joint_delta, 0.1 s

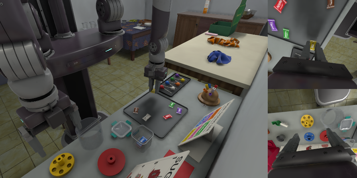R joints 20 13 34 122 0 12 -20, 308 -280 141, 0 0 -100, 0 100 0, 94. L joints -5 32 36 112 -1 0 102, 344 166 53, 1 0 -100, -99 -11 -1, 20. Torso joints 619. Base. Camera 608 -345 468, -49 64 -59, 80 60 0

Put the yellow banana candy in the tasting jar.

R500499499500500501501500 L424492470477509561542497 B500500500
